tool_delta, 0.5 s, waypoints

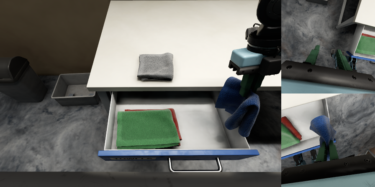R 299 303 212, 18 93 -32, 98 -18 4, 9. L -339 212 158, 0 99 17, 100 0 -1, 49. Base. Head 0 56. Camera 1201, 0 83 56, 100 0 0

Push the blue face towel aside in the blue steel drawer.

R510597493504473497496 L500500500 E500500
